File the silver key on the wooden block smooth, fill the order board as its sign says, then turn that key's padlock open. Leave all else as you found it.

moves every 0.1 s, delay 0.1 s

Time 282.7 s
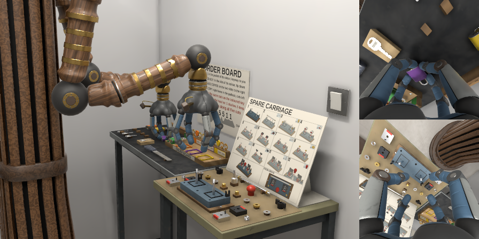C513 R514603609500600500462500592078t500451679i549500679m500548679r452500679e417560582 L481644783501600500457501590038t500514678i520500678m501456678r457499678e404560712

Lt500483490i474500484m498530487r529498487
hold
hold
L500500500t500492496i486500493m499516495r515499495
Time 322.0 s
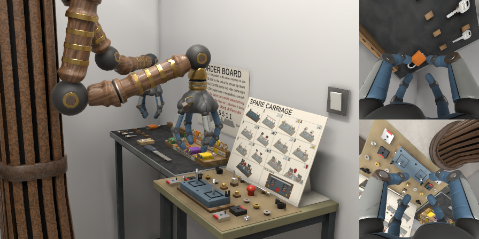C513 R514603609500600500462500592078t500451679i549500679m500548679r452500679e417560582 L462629839500600500424500435060t500540679i539500679m500460679r460500679e421546743

hold
L500498498
L501498497
L500498497
L500498497
hold
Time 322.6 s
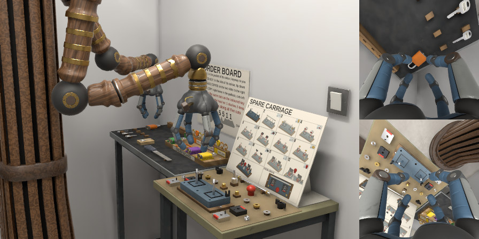C513 R514603609500600500462500592078t500451679i549500679m500548679r452500679e417560582 L463629838500600500424500435060t500540679i539500679m500460679r460500679e421546743

hold
L499504499
L499511499
L500520498500499500500
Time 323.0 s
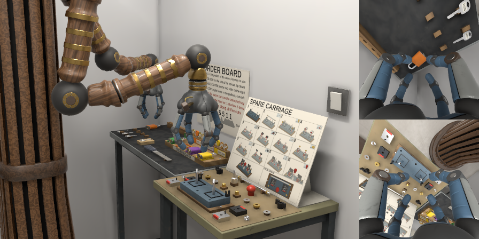C513 R514603609500600500462500592078t500451679i549500679m500548679r452500679e417560582 L463631838500600500424500435060t500540679i539500679m500460679r460500679e421546743

L500525497500498500500
L500524498
L500519499
L499512498
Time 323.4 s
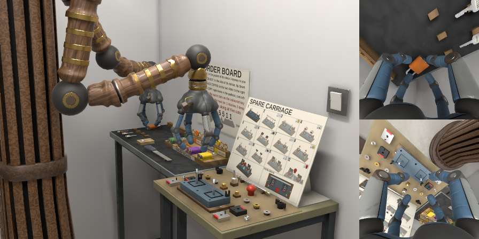C513 R514603609500600500462500592078t500451679i549500679m500548679r452500679e417560582 L463640838500600500425500433060t500540679i539500679m500460679r460500679e422544745

L499507498
hold
hold
Lt500497500i496500500m500503500r504500500
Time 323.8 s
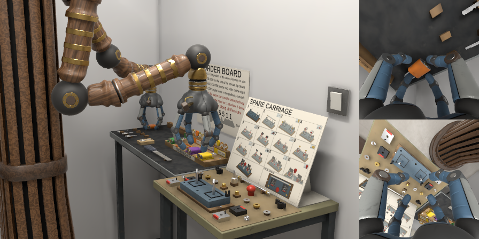C513 R514603609500600500462500592078t500451679i549500679m500548679r452500679e417560582 L463644838501600500425500433060t500540679i539500679m500460679r460500679e422544746

Lt500495500i494500500m500506500r506500500
Lt500495500
Lt500495500i494500500m500506500r506500500
Lt500495500i494500500m500506500r506500500
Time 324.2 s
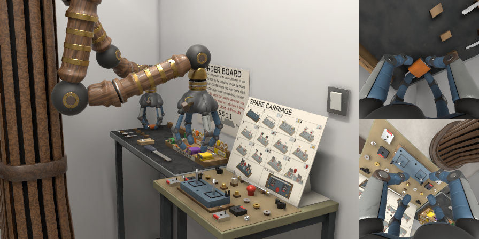C513 R514603609500600500462500592078t500451679i549500679m500548679r452500679e417560582 L463644838501600500425501433052t500536679i534500679m500464679r465500679e422544746

Lt500497500i494500500m500507500r506500500
Lt500500499i494500499m500507499r507500499
Lt500501499i498500499m500508499r501500499
Lm500509499
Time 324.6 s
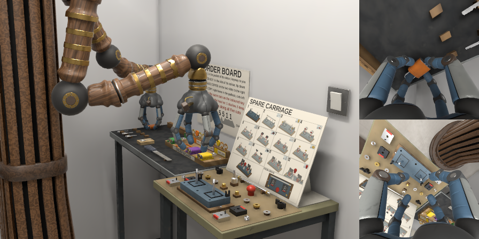C513 R514603609500600500462500592078t500451679i549500679m500548679r452500679e417560582 L463644838501600500425501433046t500534679i529500680m500467680r469500680e422544746

Lm500505499
Lt500492497i487500494m500513493r514500494
Lt500484493i477500488m500523487r525500488
Lt500479490i469500483m500530482r532500483
hold
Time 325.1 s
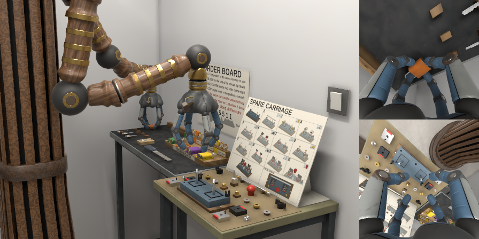C513 R514603609500600500462500592078t500451679i549500679m500548679r452500679e417560582 L463645838500600500425500433042t500532678i528500678m500471679r471500679e422544746

hold
L499496498
L499492498i471501484r530501484
L501485496
L503480492
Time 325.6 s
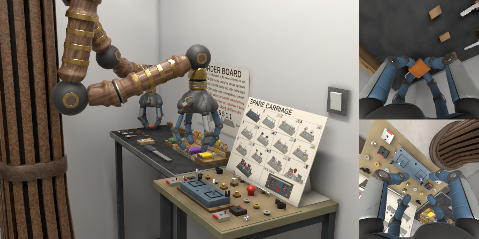C513 R514603610500600500462500592078t500451679i549500679m500548679r452500679e417560582 L463643837500600500425500433041t500532678i528500678m500471679r471500679e421545744

L507479482500501500500
L511479472500502500500
L515480463500502500500
L517482456500502500500
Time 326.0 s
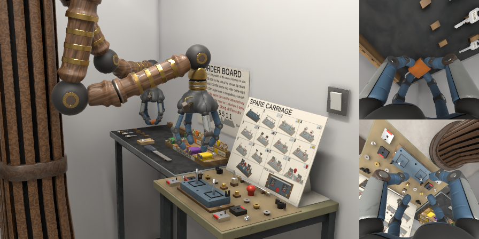C513 R514603609500600500462500592078t500451679i549500679m500548679r452500679e417560582 L467634829500600501424501435041t500532678i528500678m500471679r471500679e419551734

L519484453499503500500
L519485453499503500500
L520488452499503500500
L519492451499503500500
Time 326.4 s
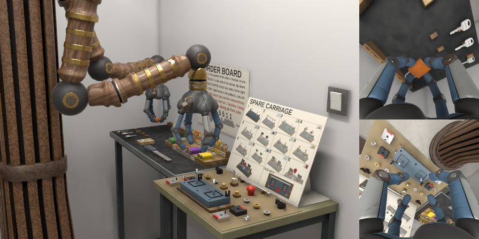C513 R514603609500600500462500592078t500451679i549500679m500548679r452500679e417560582 L475628808500600501422501438041t500532678i528500678m500471679r471500679e414556721

L519496451499503499500
L520498451500503499500
L520499450500503500500
L520499450499503500500
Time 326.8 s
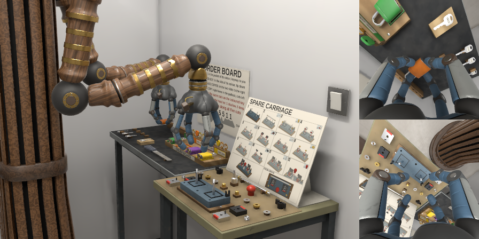C513 R514603609500600500462500592078t500451679i549500679m500548679r452500679e417560582 L484626787501600501419501441041t500532678i528500678m500471679r471500679e409559711

L519500451499503499500
L519501451499504499500
L520502451499504500500
L519503451499503500500
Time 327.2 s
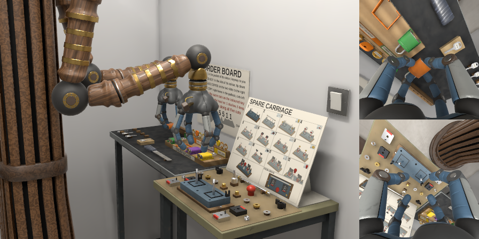C513 R515603609500600500462500592078t500451679i549500679m500548679r452500679e417560582 L491627768501600501416501445041t500532678i528500678m500471679r471500679e406561707

L519504451500503499500
L519506452500503499500
L517506456499503500500
L514505462499503500500t500480490i471502484m501528484r530502484
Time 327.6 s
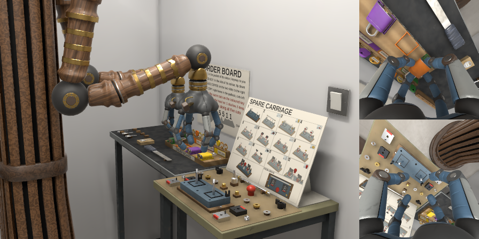C513 R515603609500600500462500592078t500451679i549500679m500548679r452500679e417560582 L501630744501600501414501449041t500532678i528500678m500471679r471500679e405561702

L511503472
L507501482500501499500
L503499492
L499499497
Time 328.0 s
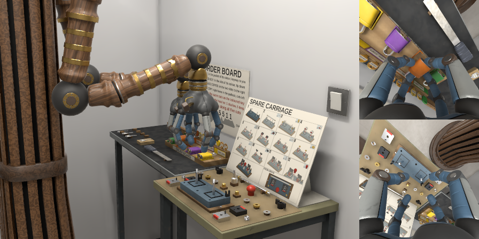C513 R515603609500600500462500592078t500451679i549500679m500548679r452500679e417560582 L506631734501600501413501451041t500532678i528500678m500471679r471500679e406561701

hold
hold
hold
hold
hold
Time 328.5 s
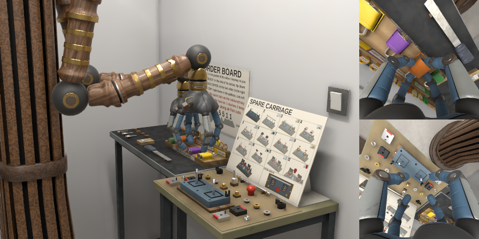C513 R515603609500600500462500592078t500451679i549500679m500548679r452500679e417560582 L506631733502600501413502452041t500532678i528500678m500471679r471500679e405561701

L499499501
hold
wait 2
L499504500
L498510501499499500500
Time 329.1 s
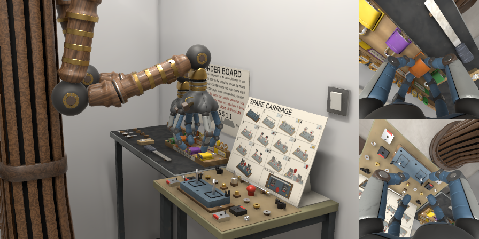C513 R515603609500600500462500592078t500451679i549500679m500548679r452500679e417560582 L506632734502600501413502452041t500532678i528500678m500471679r471500679e405561701

L498512501
L499511500
L499508500500500500500
L499504499
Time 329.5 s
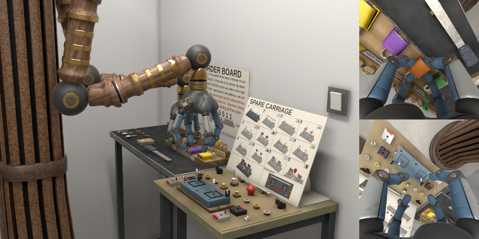C513 R515603609500600500462500592078t500451679i549500679m500548679r452500679e417560582 L506637734501600499413501451041t500532678i528500678m500471679r471500679e406561701

L499501500t500479489i471503484m500528485r530503484
hold
hold
hold
